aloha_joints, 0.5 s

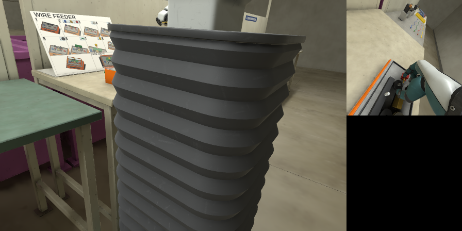R joints 39 34 55 -9 -84 70, 488 -631 965, 0 0 -100, 2 -100 0, 24, tips 16 20 124, 15 74 126, 6 44 73, -10 41 64, -21 39 57. Torso joints 417. Base. Camera -278 434 1089, 55 -74 -38, -79 -61 6
[0.682, 0.590, 0.954, -0.154, -1.472, 1.215, 0.25, 0.016, 0.020, 0.124, 0.015, 0.074, 0.126, 0.006, 0.044, 0.073, -0.010, 0.041, 0.064, -0.021, 0.039, 0.057, 0.417, 0.000, 0.000, 0.000]

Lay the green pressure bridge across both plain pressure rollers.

[0.713, 0.610, 1.011, -0.142, -1.551, 1.177, 0.25, 0.016, 0.020, 0.124, 0.015, 0.074, 0.125, 0.006, 0.044, 0.074, -0.010, 0.040, 0.066, -0.021, 0.039, 0.059, 0.417, 0.000, 0.000, 0.000]
